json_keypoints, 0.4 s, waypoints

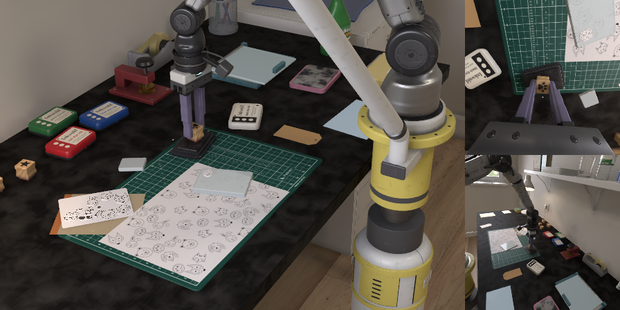R 405 105 44, 0 0 -100, 14 99 0, 25. Camera -397 1226 814, 46 -72 -52, -85 -52 -3
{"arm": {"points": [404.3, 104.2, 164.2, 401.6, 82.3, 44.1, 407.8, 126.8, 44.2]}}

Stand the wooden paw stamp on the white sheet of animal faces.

{"arm": {"points": [397.7, 118.6, 186.3, 396.7, 108.9, 66.3, 399.4, 128.8, 66.3]}}
